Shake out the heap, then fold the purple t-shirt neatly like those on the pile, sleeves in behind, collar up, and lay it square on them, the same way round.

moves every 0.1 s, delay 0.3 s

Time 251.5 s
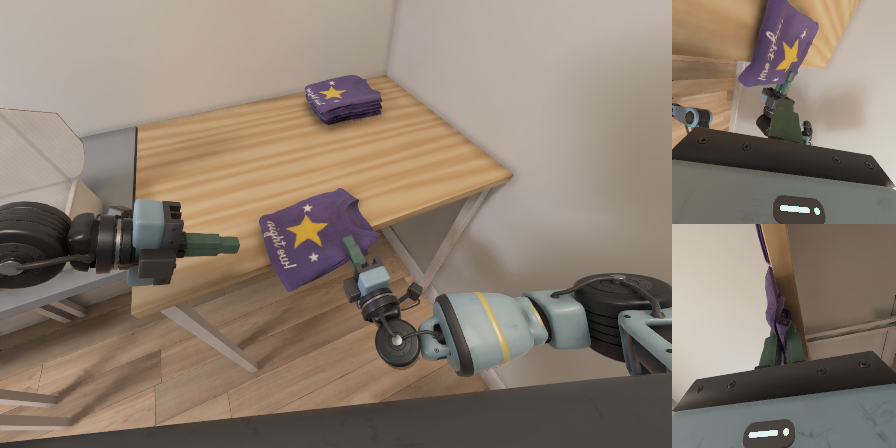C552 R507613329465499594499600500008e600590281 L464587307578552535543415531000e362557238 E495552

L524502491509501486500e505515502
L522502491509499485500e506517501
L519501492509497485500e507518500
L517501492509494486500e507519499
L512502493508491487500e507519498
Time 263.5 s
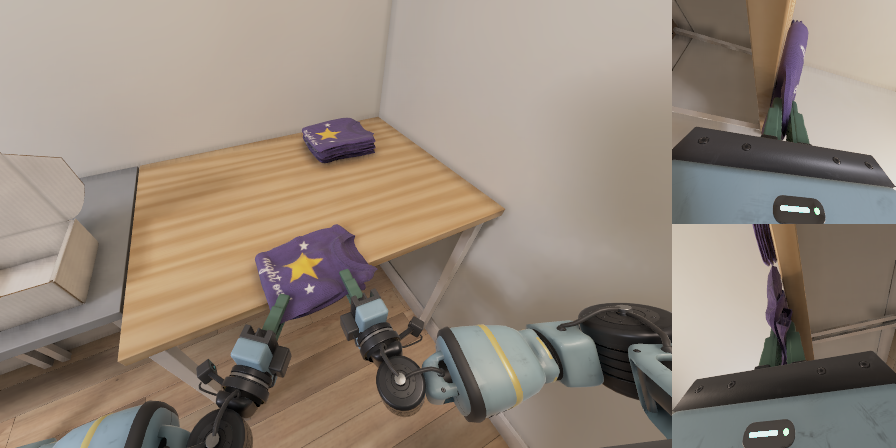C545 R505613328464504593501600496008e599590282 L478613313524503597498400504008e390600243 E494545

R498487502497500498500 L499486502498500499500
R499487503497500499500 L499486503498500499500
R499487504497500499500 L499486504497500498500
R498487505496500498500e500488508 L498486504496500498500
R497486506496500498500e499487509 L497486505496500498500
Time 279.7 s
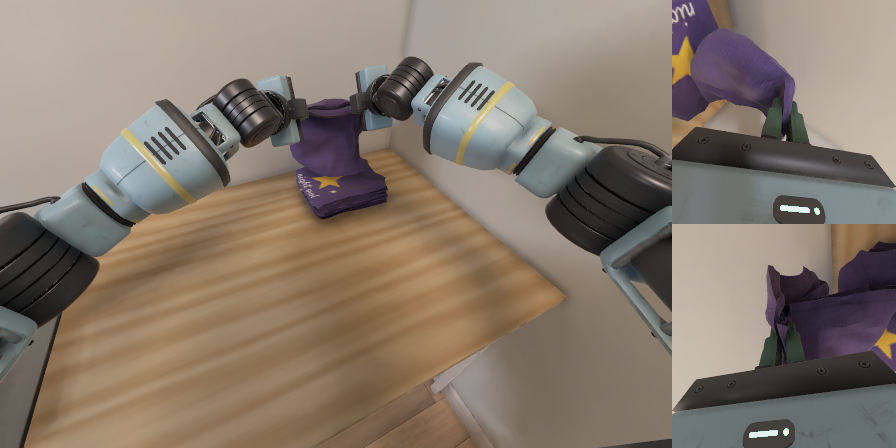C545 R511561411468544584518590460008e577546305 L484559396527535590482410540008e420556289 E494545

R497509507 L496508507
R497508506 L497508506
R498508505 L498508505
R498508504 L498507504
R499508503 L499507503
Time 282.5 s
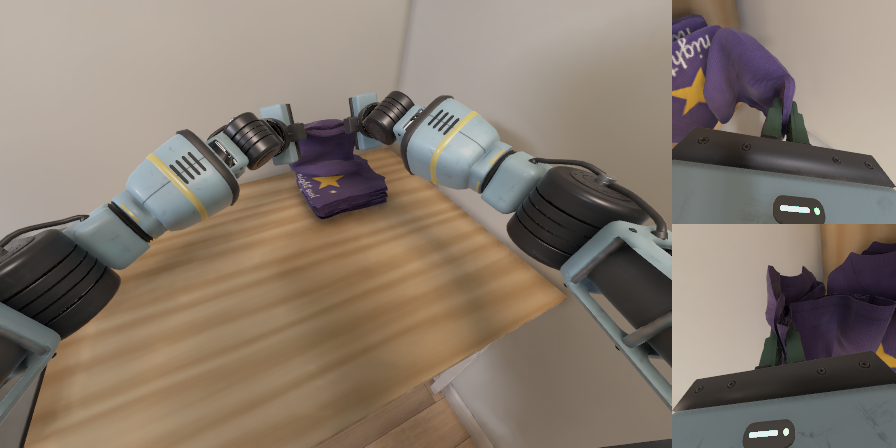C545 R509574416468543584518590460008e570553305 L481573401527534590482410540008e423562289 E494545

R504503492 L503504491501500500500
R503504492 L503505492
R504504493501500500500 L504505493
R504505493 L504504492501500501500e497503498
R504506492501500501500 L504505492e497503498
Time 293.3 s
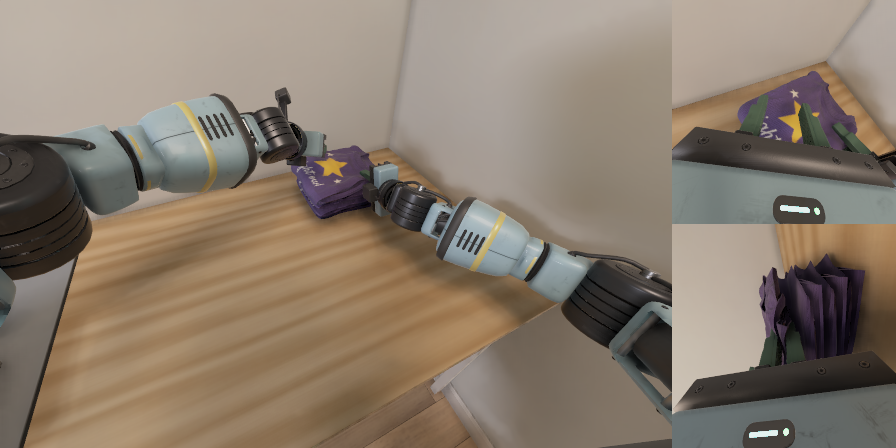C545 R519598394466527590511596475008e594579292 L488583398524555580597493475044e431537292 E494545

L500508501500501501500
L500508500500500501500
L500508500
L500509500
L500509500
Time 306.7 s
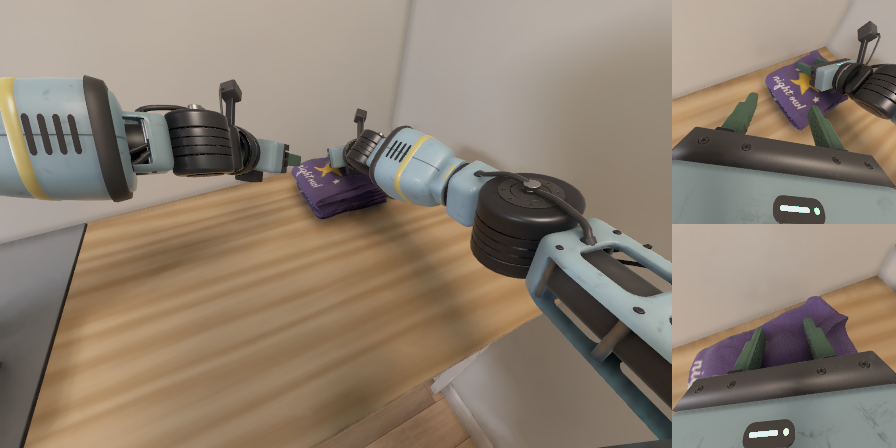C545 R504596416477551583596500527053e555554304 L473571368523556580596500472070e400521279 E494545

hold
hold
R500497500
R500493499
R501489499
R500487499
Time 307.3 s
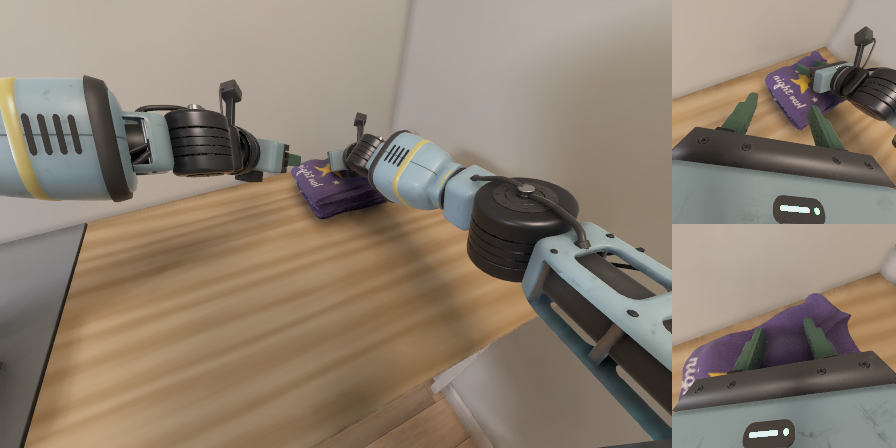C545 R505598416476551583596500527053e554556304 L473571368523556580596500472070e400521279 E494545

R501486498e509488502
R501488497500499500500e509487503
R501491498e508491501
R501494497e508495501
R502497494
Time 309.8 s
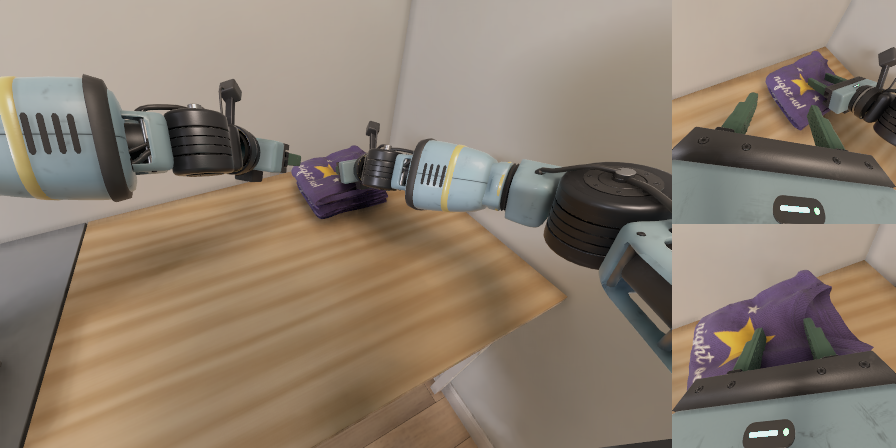C545 R510598402476551583596500528053e577551305 L473571368523556580596500472070e400520279 E494545

R501498499
R501492498
R500488498
R500485498
R500484497
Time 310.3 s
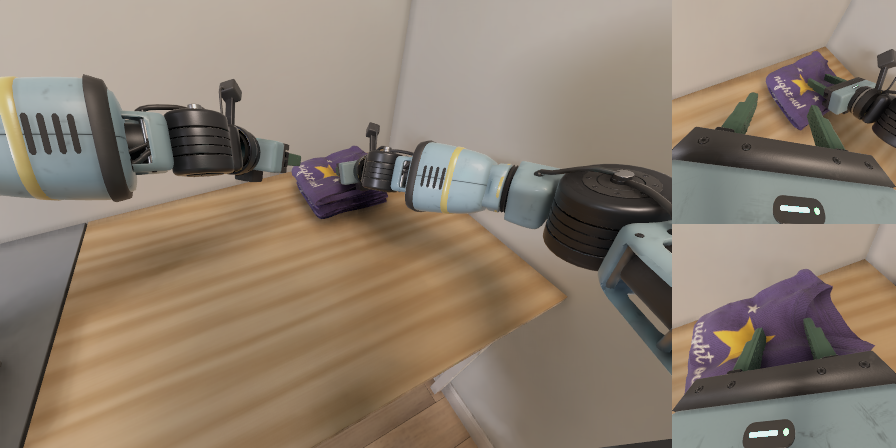C545 R510598402476551583596500528053e578551305 L473571368523556580596500472070e400520279 E494545

R500488497
R500492497500500500507
R500496495
R500499494500500500508
R500500491
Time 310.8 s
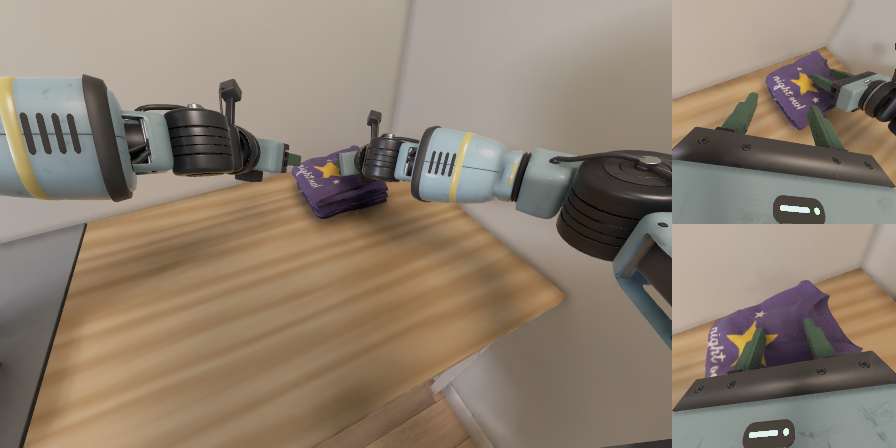C545 R510591400476551582596500528053e580547304 L473571368523556580596500472070e400520279 E494545

R500500489500500500505
R501500487
R500500487500500500506
R501500487
R501501487500500500506
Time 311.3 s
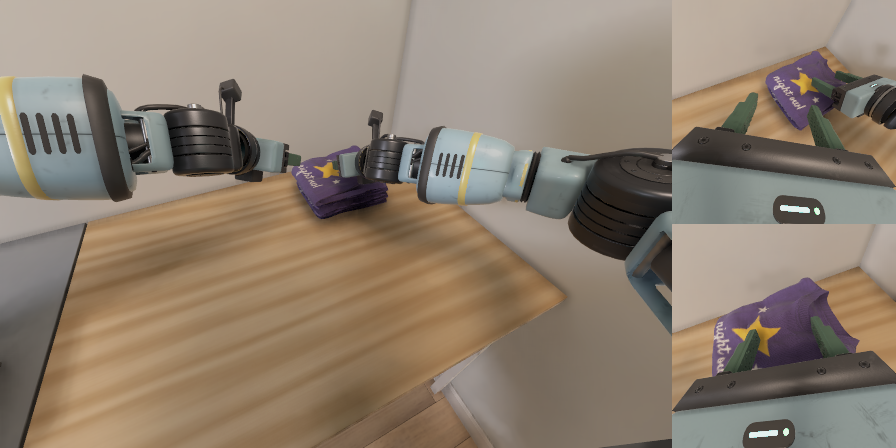C545 R510590396476551582596500528072e583546304 L473571368523556580596500472070e400520279 E494545

R501501487e507495498
R500501489499500500506e506496498
R500500492e504499499
R500502494
R500502497
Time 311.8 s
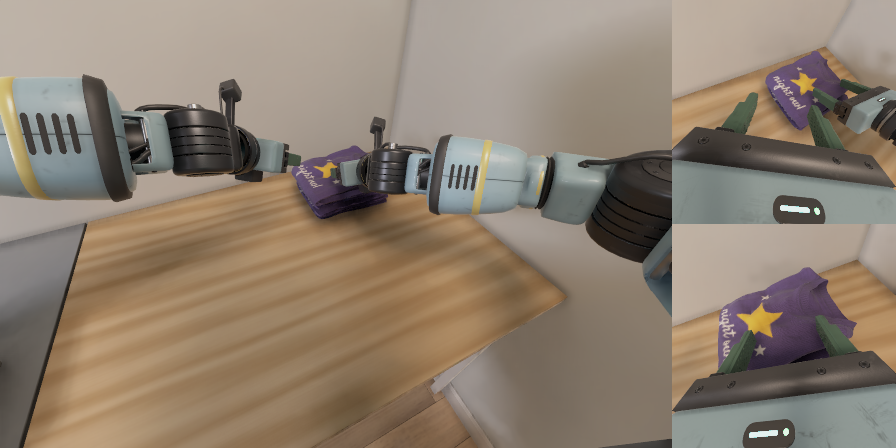C545 R511590389476551583596500528084e587546303 L473571368523556580596500472070e400521279 E494545

R500503498
R500505498
R500507499
R500509499
R500509499
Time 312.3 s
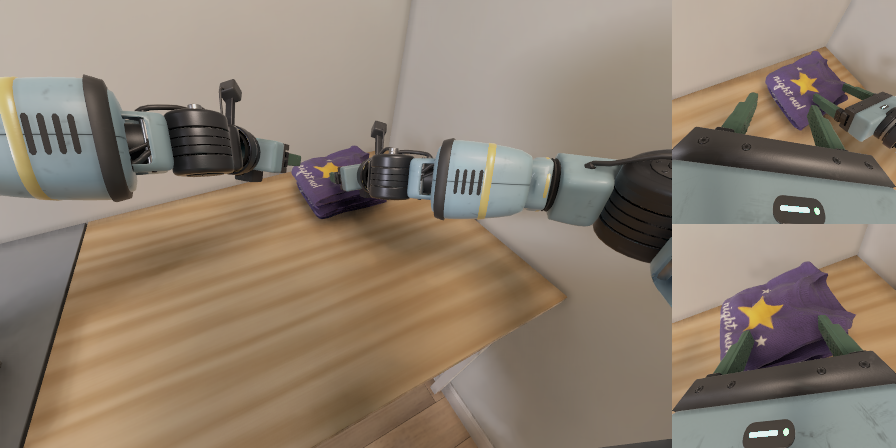C545 R511591386476552582596500528090e589546302 L473571368523556580596500472070e400520279 E494545

R500509499
R500510499
R500510499
R500509499
R500508500
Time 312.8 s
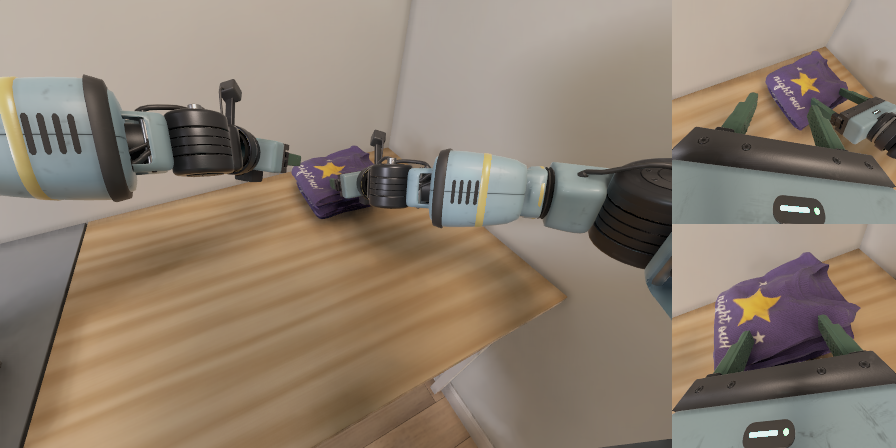C545 R511595385476552582596500528090e589548302 L473571368523556580596500472070e400520279 E494545

R500507500
R500505500
hold
hold
hold
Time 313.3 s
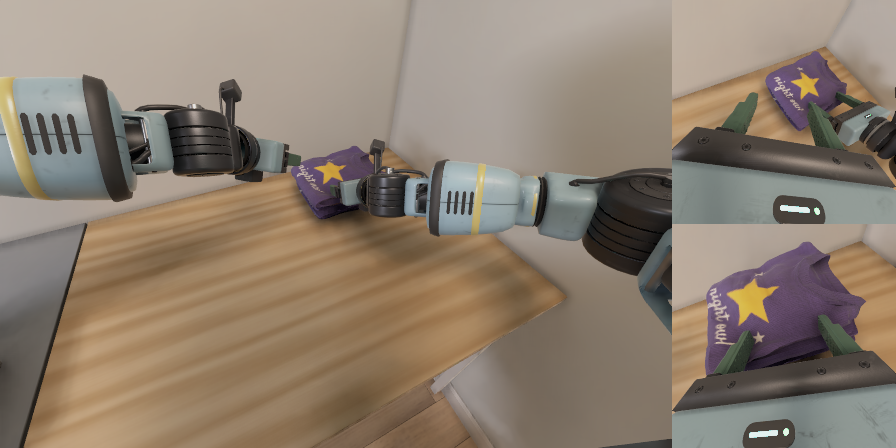C545 R511599385476552582596500528090e588551302 L473571368523556580596500472070e400520279 E494545

hold
R499497500
R499493500
R499490500
R500488500
R500486499
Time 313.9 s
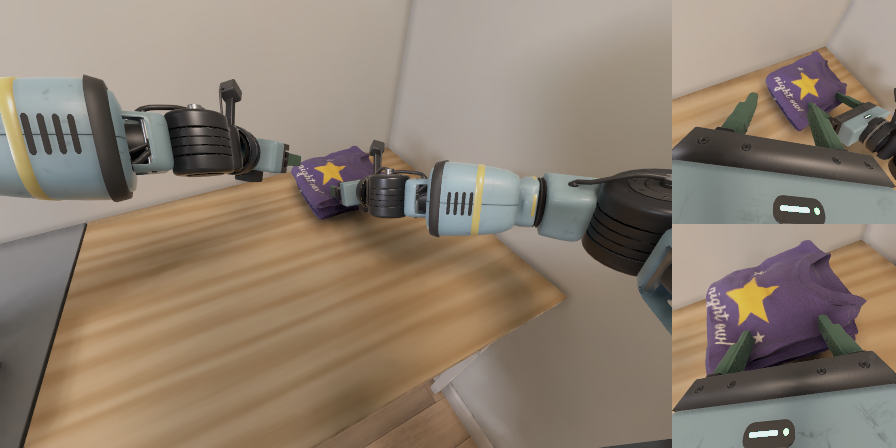C545 R511599385476552582596500528090e588551302 L473571368523556580596500472070e400520279 E494545

R499485499
R499486499
R499486499
R499487498
R499488497500502500503
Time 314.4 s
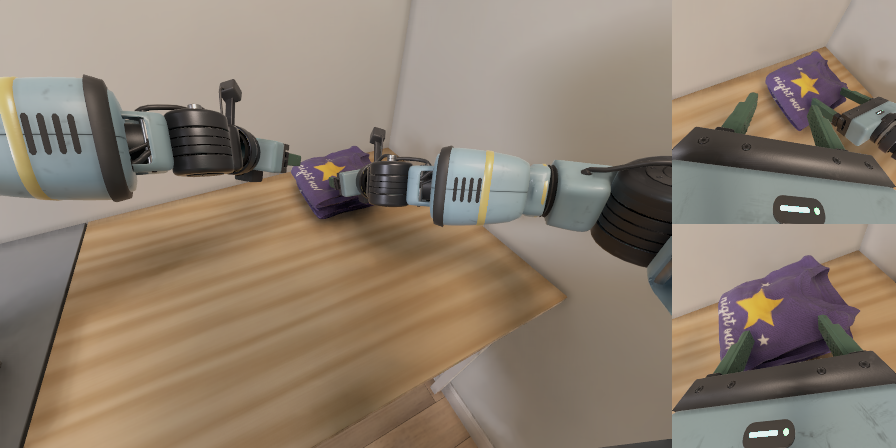C545 R510592385476552582596500528090e589547302 L473571368523556580596500472070e400520279 E494545

R499487496
R498486496500502499500
R499487495499503499500
R498487494499503500500
R497486494
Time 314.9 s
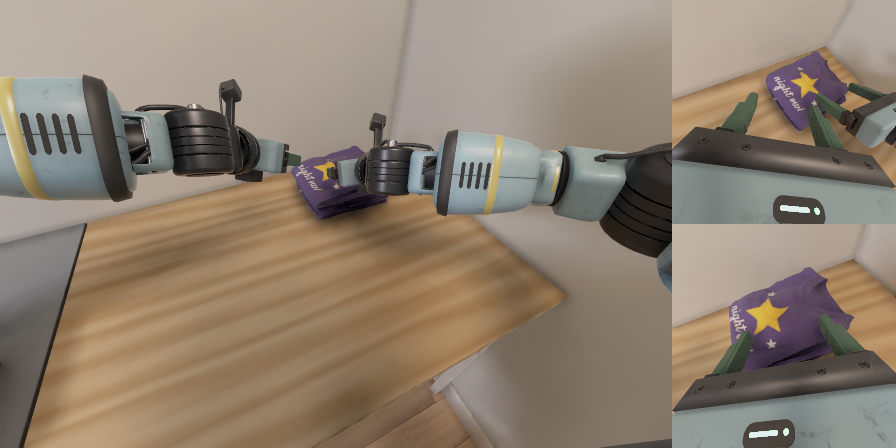C545 R510585383478552583597500526093e589543302 L473571368523556580596500472070e400520279 E494545

R497487494499502500503
R497487493499503500500
R497487493e497487500
R497488493500502500500e497489500
R498489493499502499503
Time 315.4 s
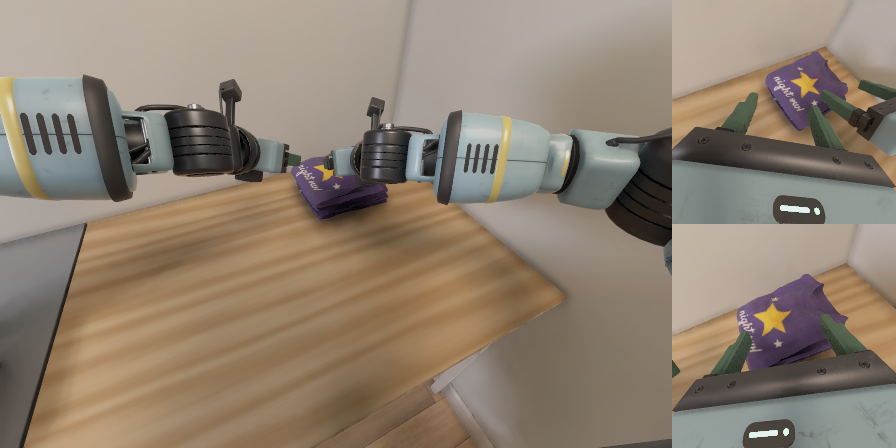C545 R508578380482553583598500521096e589539302 L473571368523556580596500472070e400520279 E494545

R497491493499502499500
R498491495500503500500
R498493496499503500500
R499494496499502500500
R499496497
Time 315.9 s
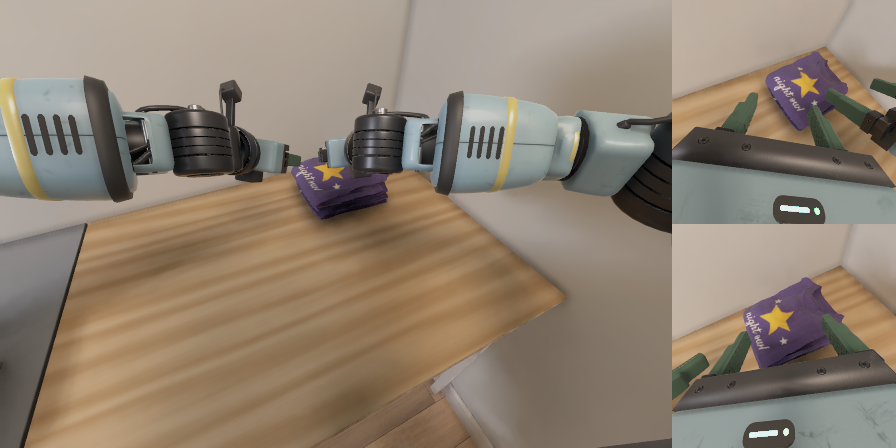C545 R507572376486554583599499517099e587534303 L473571368523556580596500472070e400521279 E494545

hold
hold
hold
B496499500
B487497500
B473495500
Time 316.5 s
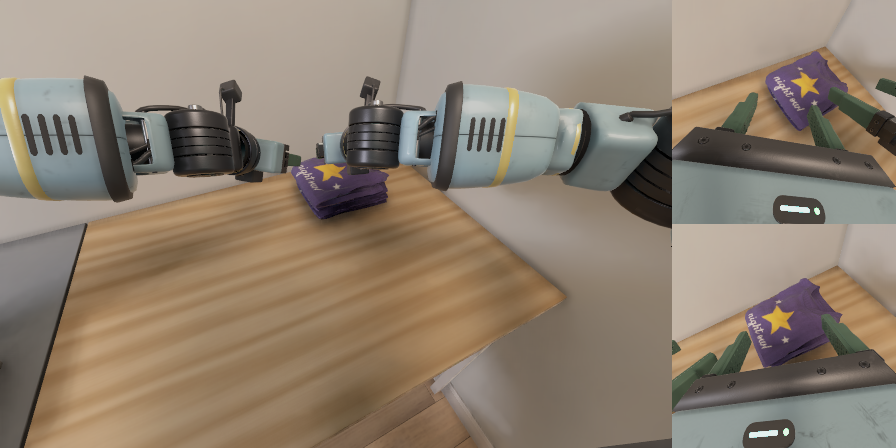C545 R506570374488555583599500515099e586533303 L473571368523556580596500472070e400521279 E494545

B459492500
B449489500
B444488500
B442488500
B445489500
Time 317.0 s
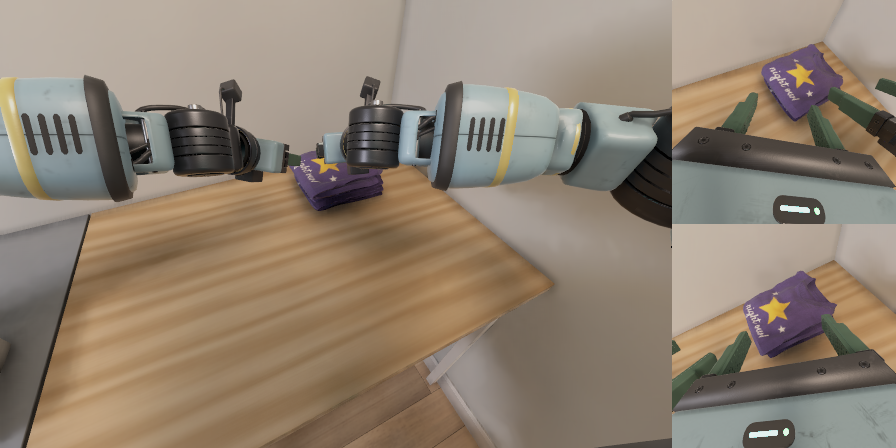C545 R507570374488555583599500515099e586533302 L473571368523556579596500472070e400520278 E494545

L499500500 B451490500
B459491500
B472494500
R500502503 B486497500
hold
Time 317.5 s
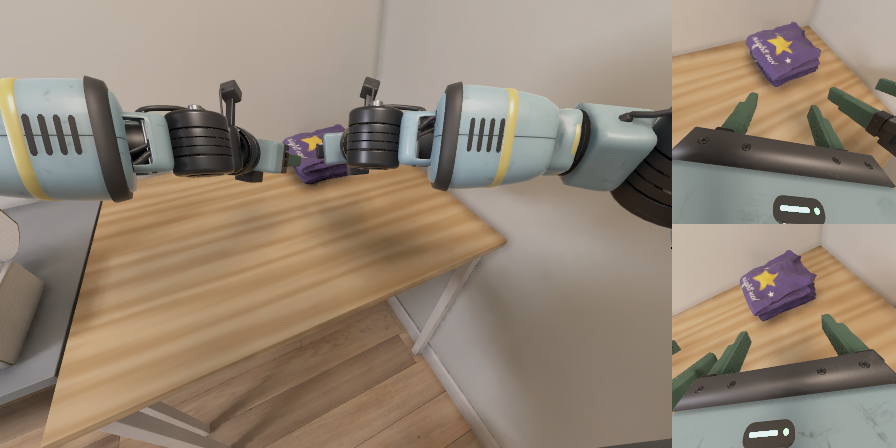C545 R506569375488554583599500515099e586533303 L473571368523556580596500472070e400521280 E494545

hold
hold
hold
hold
hold
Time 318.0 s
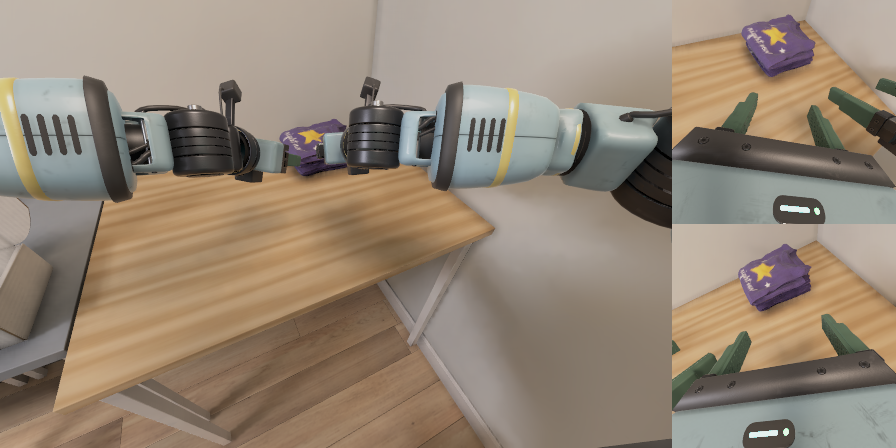C545 R507570375488555583599500515099e586533302 L473571368523556580596500472070e400521279 E494545

hold
hold
hold
hold
hold
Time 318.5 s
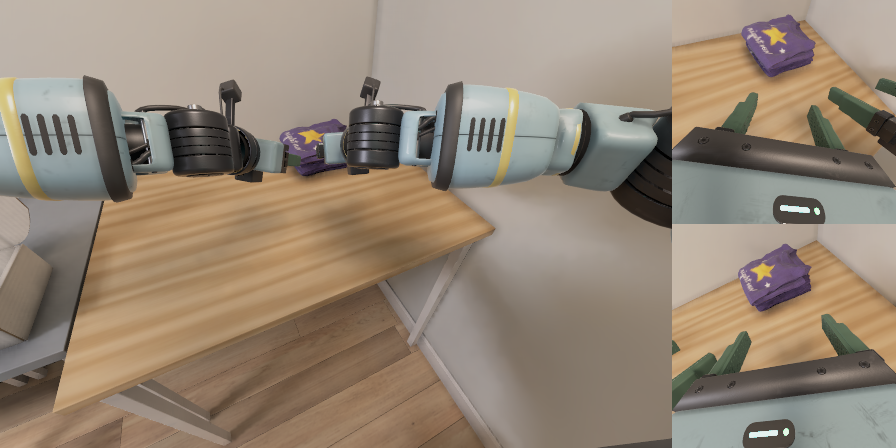C545 R507570375488555583599500515099e586533303 L473571368523556580596500472070e400521279 E494545

hold
hold
hold
hold
hold
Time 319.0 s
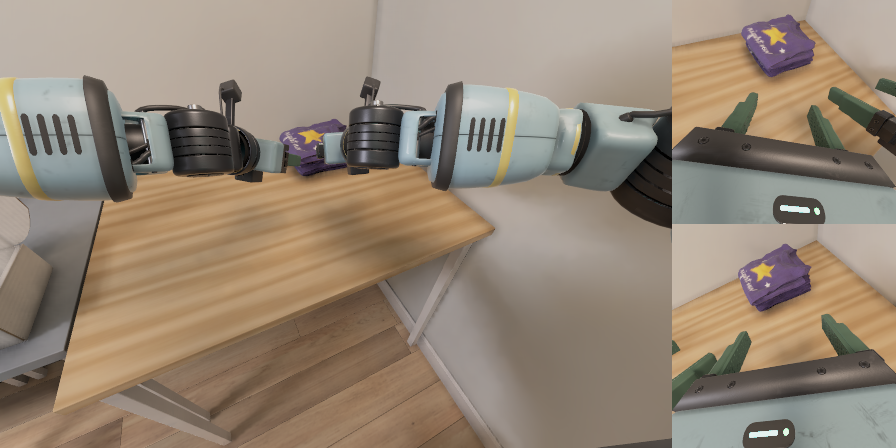C545 R507570375488555583599500515099e586533303 L473571368523556580596500472070e400521279 E494545

hold
hold
hold
hold
hold
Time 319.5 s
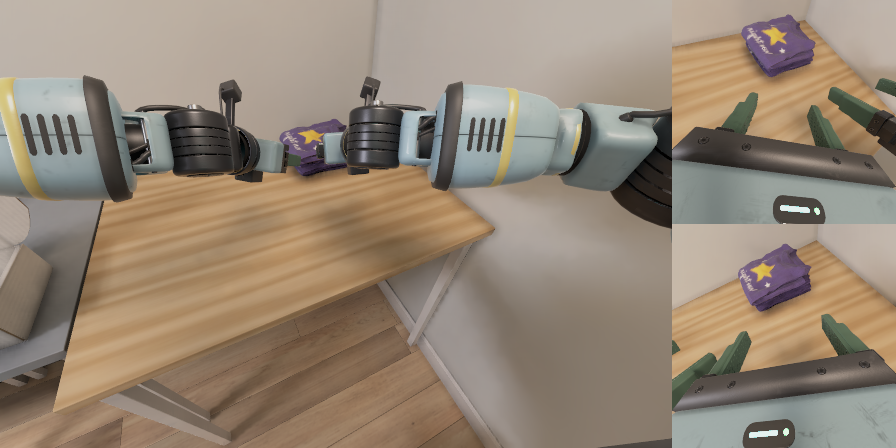C545 R507570375488555583599500515099e586533303 L473571368523556580596500472070e400521279 E494545

done
